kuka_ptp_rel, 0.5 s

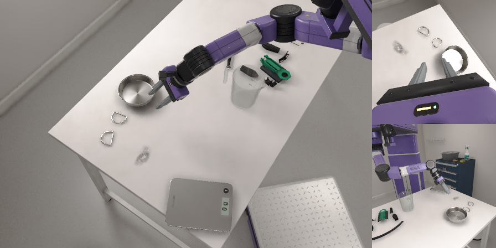R joints -31 67 -84 88 -136 70 6, 510 671 146, 14 53 -83, 89 31 35, 46. Torso joints 496. Camera -210 708 1187, 50 -10 -86, -18 -98 1

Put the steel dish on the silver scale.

PTP_REL {A1 -5.13, A2 -4.06, A3 2.23, A4 -14.34, A5 -9.47, A6 -8.24, A7 10.36}
GRIP(42.1)
